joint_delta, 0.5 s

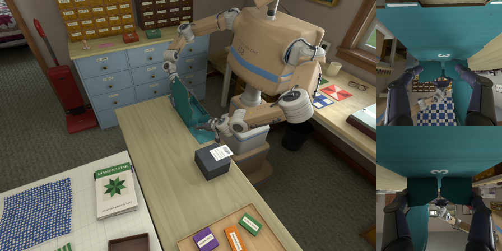R joints 68 39 -95 79 -28 34 -41, 428 -91 37, -2 87 -49, -100 1 6, 120, tips 0 -68 147, 0 69 148. L joints 85 41 -121 89 -13 28 -31, 417 119 32, 1 -79 -62, 100 2 0, 68, tips 0 41 146, 0 -43 147. Torso joints 547. Base. Camera 823 787 781, -31 -64 -70, -90 43 0

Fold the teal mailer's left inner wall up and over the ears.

R500499500499500500501485t500511503i500482504 L512525483507503518490501t500502500i500500500 B500500500
